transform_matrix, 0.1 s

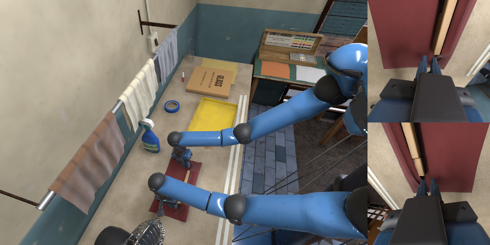R 582 -74 882, -25 1 -97, 97 -3 -25, 13. L 590 151 882, -25 1 -97, -97 2 25, 13. Base. Camera 449 448 1845, 18 -64 -75, -97 -26 -1
right matrix: 0.031 0.967 -0.255 0.582 1.000 -0.030 0.008 -0.074 0.000 -0.255 -0.967 0.882; gripper: 0.013
left matrix: -0.026 -0.967 -0.255 0.590 -1.000 0.025 0.007 0.151 0.000 0.255 -0.967 0.882; gripper: 0.013
base: 0.000 0.000 0.000

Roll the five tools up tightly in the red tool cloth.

right matrix: 0.030 0.979 -0.204 0.589 1.000 -0.028 0.013 -0.074 0.007 -0.204 -0.979 0.884; gripper: 0.016
left matrix: -0.026 -0.979 -0.204 0.597 -1.000 0.026 0.003 0.151 0.002 0.204 -0.979 0.883; gripper: 0.016
